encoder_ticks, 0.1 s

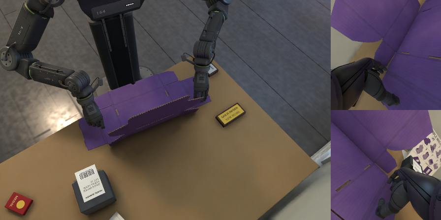R joints 10 49 -34 124 22 -73 44, 432 -211 47, -5 -1 -100, 99 9 -5, 27, tips 13 12 91, 13 66 91, 5 37 63, -8 34 56, -18 33 50. L joints 18 55 -40 116 40 -58 23, 453 218 40, -5 2 -100, -91 41 5, 71, tips 13 2 105, 18 -81 106, 3 -81 105, -11 -81 102, -23 -82 89. Torso joints 736. Base. Camera 970 -151 1038, -43 19 -88, 38 92 1
2157,2600,1666,3459,2303,1220,2544,27,13,12,91,13,66,91,5,37,63,-8,34,56,-18,33,50,2252,2671,1593,3367,2500,1384,2313,71,13,2,105,18,-81,106,3,-81,105,-11,-81,102,-23,-82,89,736,0,0,2048

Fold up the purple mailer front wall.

2085,2586,1621,3543,2175,1284,2555,25,13,14,91,13,66,91,5,37,63,-8,34,56,-17,33,50,2250,2701,1569,3395,2561,1448,2197,71,13,3,104,18,-81,106,4,-81,105,-11,-81,102,-23,-82,89,736,0,0,2048
